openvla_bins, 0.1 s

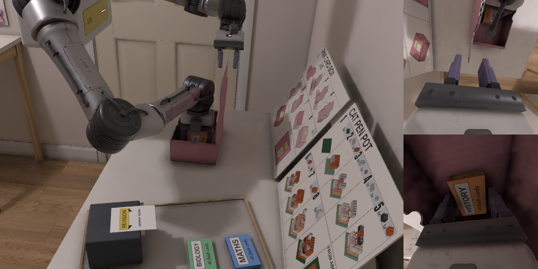R -14 20 1240, -3 86 51, 99 10 -11, 66. L 83 -227 1290, -7 99 8, -99 -8 13, 36. Base. Camera 1473, 3 -86 -51

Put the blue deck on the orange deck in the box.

128 128 128 128 128 128 180 128 128 128 128 128 128 99 128 128 128
